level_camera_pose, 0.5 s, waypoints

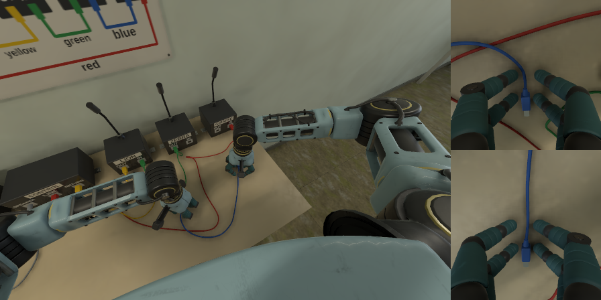R 53 565 302, -1 100 0, -100 -1 6, 20, tips 19 -19 131, 19 17 131, -19 19 131, -19 -18 131. L -143 565 156, 0 100 -1, -93 0 37, 20, tips 19 18 131, 19 -18 131, -19 -18 131, -19 18 131. Base. Head -17 55. Camera 580, 0 82 57, 100 0 0
R513641325499600500400499506020t500500500i500500500m500500500r500500500 L464641289500600499407500537020t500500500i500500500m500500500r500500500 B500500500 E500500

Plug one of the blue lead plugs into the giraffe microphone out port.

R513638325499600500400499506024t500499500i500503500m500502500r500498500 L464638289500600499407500536024t500502500i500497500m500499500r500502500
